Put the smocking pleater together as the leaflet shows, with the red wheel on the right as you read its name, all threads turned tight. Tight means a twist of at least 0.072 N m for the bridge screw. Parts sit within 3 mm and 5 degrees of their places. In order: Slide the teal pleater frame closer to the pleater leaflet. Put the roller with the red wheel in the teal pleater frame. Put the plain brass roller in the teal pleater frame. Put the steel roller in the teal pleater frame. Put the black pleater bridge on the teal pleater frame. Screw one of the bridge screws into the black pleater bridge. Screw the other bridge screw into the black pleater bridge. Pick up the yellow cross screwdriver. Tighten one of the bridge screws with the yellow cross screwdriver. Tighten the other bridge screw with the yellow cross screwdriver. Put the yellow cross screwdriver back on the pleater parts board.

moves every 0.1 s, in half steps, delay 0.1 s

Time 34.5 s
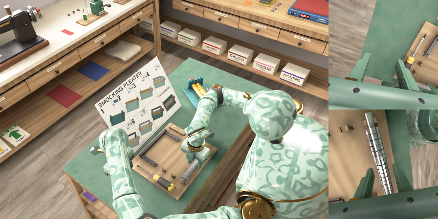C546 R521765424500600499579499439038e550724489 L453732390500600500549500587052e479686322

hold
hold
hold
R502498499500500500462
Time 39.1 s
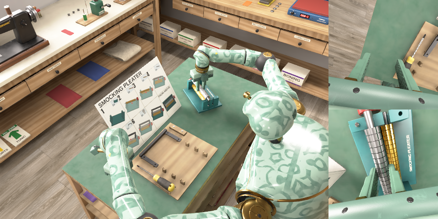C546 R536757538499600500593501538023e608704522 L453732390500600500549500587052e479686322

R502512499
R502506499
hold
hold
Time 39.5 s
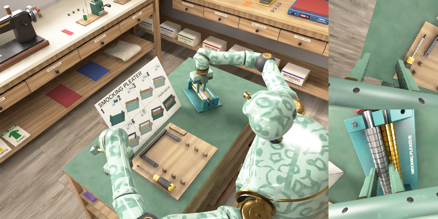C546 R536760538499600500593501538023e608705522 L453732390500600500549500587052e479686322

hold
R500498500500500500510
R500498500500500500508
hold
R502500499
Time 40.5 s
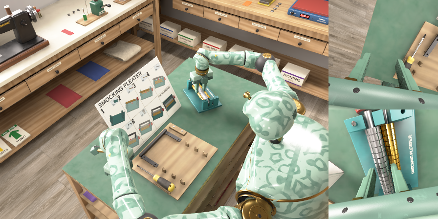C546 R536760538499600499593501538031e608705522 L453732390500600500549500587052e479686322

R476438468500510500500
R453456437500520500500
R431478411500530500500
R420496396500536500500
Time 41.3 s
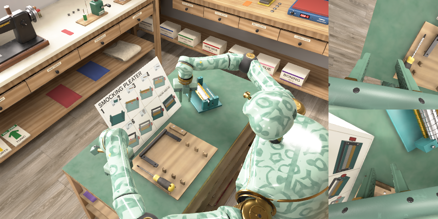C546 R512750506500600500600500502031e587702518 L453732390500600499549500587052e479686323

R416506389498538501500
R415508388498538501500
R416506389501536502500
R416508389501536502500
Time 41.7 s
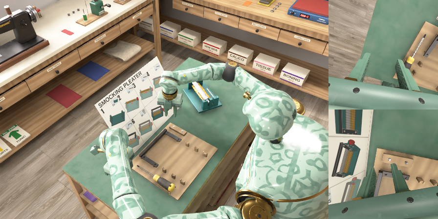C546 R494752483501600500597499475031e565704507 L453732390500600499549500587052e479686323

R416506389499536503500
R413506389499538503500
R413506389501538502500e421510370
R419506399501534502500
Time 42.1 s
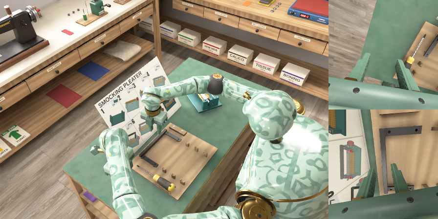C546 R476753460501600500586499449031e546705487 L453732390500600499549500587052e479686323

R450504434501522502500
R481502476
hold
hold
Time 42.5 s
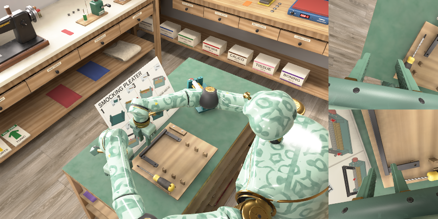C546 R468754449501600500579499438031e537706467 L453732390500600500549500587052e479686323

hold
hold
R514530515
R525560527499498503500
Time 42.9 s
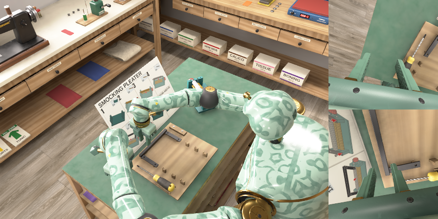C546 R468755449500600500579500439031e537706467 L453732390500600500549500587052e479686322

R522568522
R510554508
R502536499
R502522499
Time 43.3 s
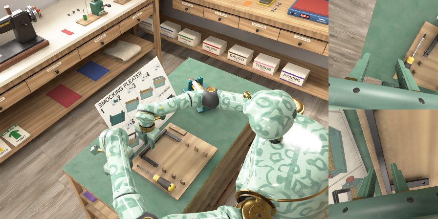C546 R471768453499600500580501439031e540715475 L453732390500600500549500587052e479686322

R503510501
hold
hold
R501498497500500500469
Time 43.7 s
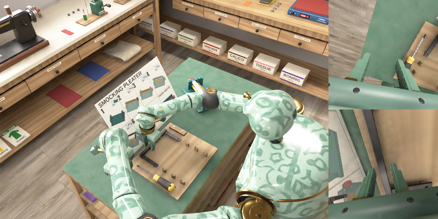C546 R471770453499600500579501439031e541716475 L453732390500600500549500587052e480686323

hold
R500498500
hold
hold
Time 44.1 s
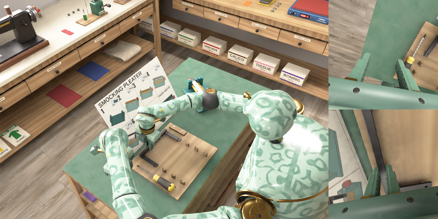C546 R471770453500600500579500439012e540716475 L453732390500600500549500587052e480686323

hold
R502462499
R503426501
R506406506500498500500
R514410512500494500500
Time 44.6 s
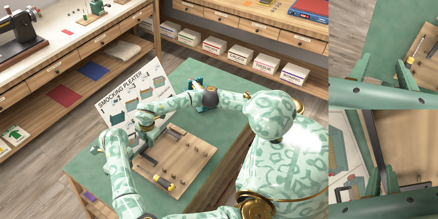C546 R471763453499600500579501439012e540712476 L453732390500600500549500587052e479686323

R532428535499486498500
R552448557501476497500e538476568
R567472574501468497500
R575490579499466498500
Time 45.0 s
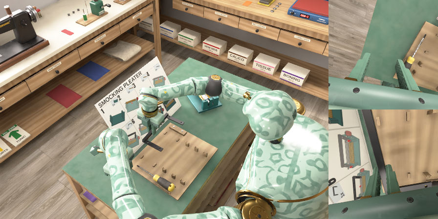C546 R477747459499600500585501448012e545703484 L453732390500600500549500587052e479686322

R577500583499464498500
R577502583501464497500
R577502583501464497500
R577502583501464497500
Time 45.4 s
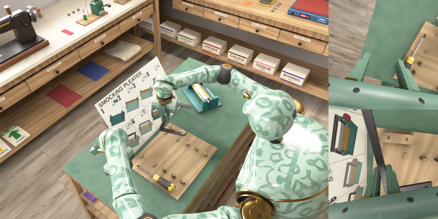C546 R492747476499600500596501471012e560702502 L453732390500600500549500587052e479686322

R577502583501464497500
R577502583499464498500e584502548
R577502583499464498500
R575502584501464497500
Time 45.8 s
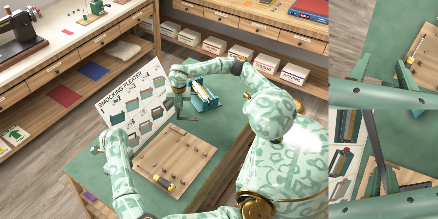C546 R508747493499600500600501497012e577701514 L453732390500600500549500587052e480686322

R575502584501464497500
R575500584502464499500
R577500583500466500500
R572500576500468500500
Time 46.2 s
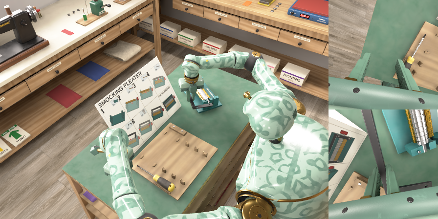C546 R525748513499600500596501527012e600700521 L453732390500600500549500587052e480686322

R545500548502480499500
R516498519
R501498502
hold
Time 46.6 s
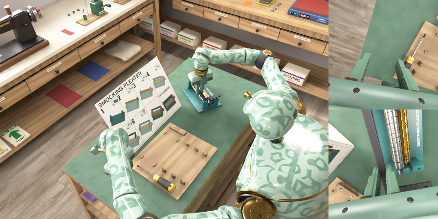C546 R533748521499600500593501538012e606700522 L453732390500600500549500587052e480686322

R500500500500500500500
R496506509
R492512518
R491516524
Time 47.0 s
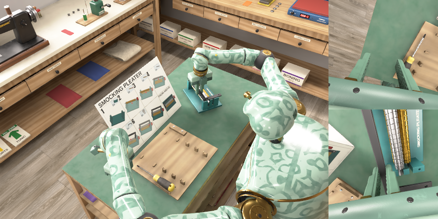C546 R533748522500600500593500538012e605700522 L453732390500600500549500587052e480686323

R492516526503500501500
R496512516
R499510505
R502510499
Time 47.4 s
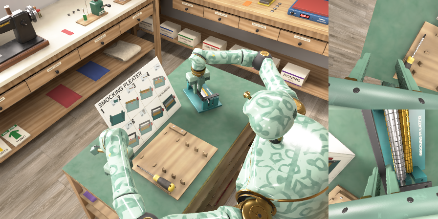C546 R531752527500600501592500538012e603702522 L453732390500600500549500587052e480686323

R502512499
R502512499
R499512498
hold
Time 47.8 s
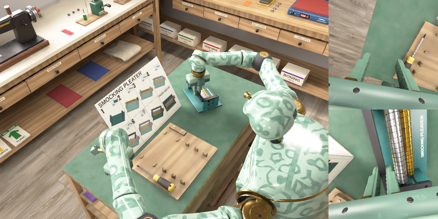C546 R531755527500600501592500538012e604703522 L453732390500600500549500587052e480686323

hold
R499500498500500500512
hold
R502500499
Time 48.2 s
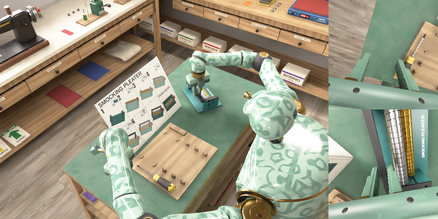C546 R531756527500600500592500538024e603703522 L453732390500600500549500587052e480686323

hold
hold
hold
R500472500
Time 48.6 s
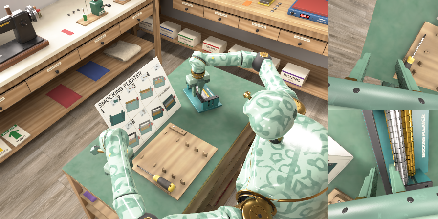C546 R531756527500600500592500538024e603703522 L453732390500600500549500587052e480686322

R497446495500498500497
R477450465500488500500
R453474432500476500500
R434498409500468500500
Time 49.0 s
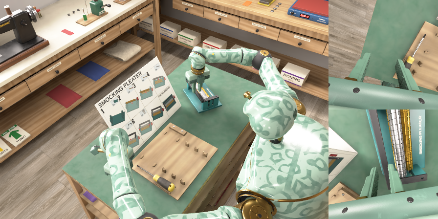C546 R529748524500600500591500541021e601700521 L453732390500600500549500587052e480686323

R427512397500464500500
R427520392499462498500
R426520390498462501500
R426522395498464501500
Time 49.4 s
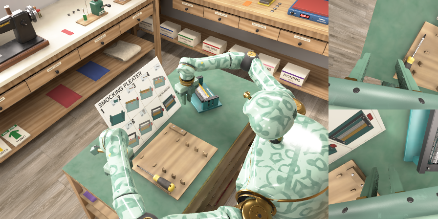C546 R514750504500600501578499563021e585699517 L453732390500600499549500587052e480686323

R433528402498468501500e420520459
R453542432498478501500
R477554465499488503500
R494538490
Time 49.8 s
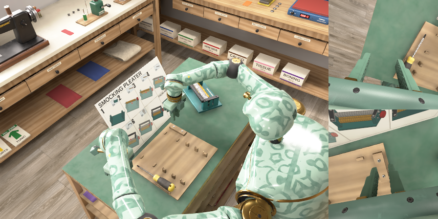C546 R500758484501600500561500579021e568704509 L453732390500600500549500587052e479686323

R501514497
R500500500500500500500
hold
hold
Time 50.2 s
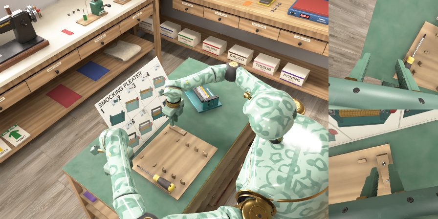C546 R500761483500600500561500580021e568706508 L453732390500600500549500587052e480686323

hold
hold
R503498501
hold
hold
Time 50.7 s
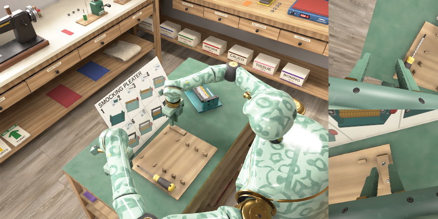C546 R500761483500600500561500580021e568706508 L453732390500600500549500587052e479686322

hold
R502516499
R501534502
R501536502
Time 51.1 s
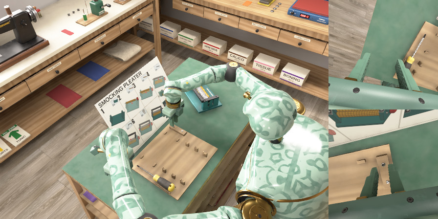C546 R500765484500600500561500580021e568707509 L453732390500600500549500587052e479686322

R500526500
R502518499
R502512499
R502506499
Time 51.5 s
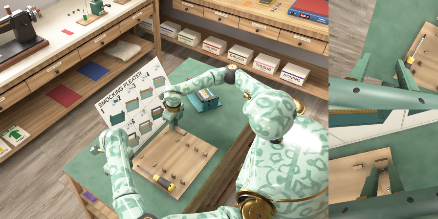C546 R500769484500600500561500580021e568710509 L453732390500600500549500587052e479686323

hold
R502506499500500500479
hold
hold
hold
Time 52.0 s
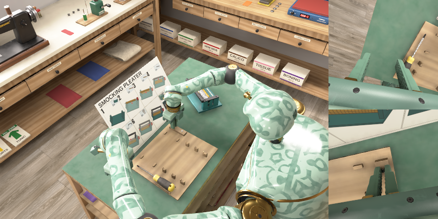C546 R500769484499600500561500579008e568710509 L453732390500600500549500587052e479686323

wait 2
R502494499
R500476500
R501442502
R502414503
